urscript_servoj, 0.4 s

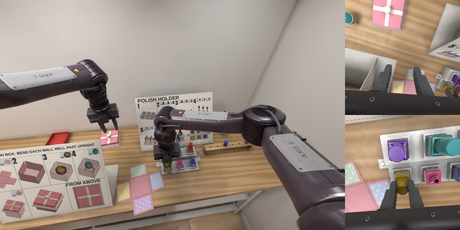R joints 79 15 -99 80 -77 -9 155, 485 -36 70, 0 0 -100, -2 -100 0, 20. L joints 110 22 -127 67 -69 28 144, 610 206 214, 0 0 -100, 17 -99 0, 40. Torso joints 780. Base. Camera 140 -11 697, 73 -11 -68, -14 -99 0
servoj([1.3810, 0.2702, -1.7213, 1.3915, -1.3389, -0.1503, 2.7063]) # right
rq_move(209) # right
servoj([1.9257, 0.3781, -2.2225, 1.1700, -1.2114, 0.4959, 2.5189]) # left
rq_move(162) # left
set_torso([0.780])
set_base([0.000, 0.000, 0.0000])

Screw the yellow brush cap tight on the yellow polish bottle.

servoj([1.3796, 0.2701, -1.7215, 1.3898, -1.3374, -0.1506, 2.7068]) # right
rq_move(177) # right
set_base([0.000, 0.000, 0.0001])
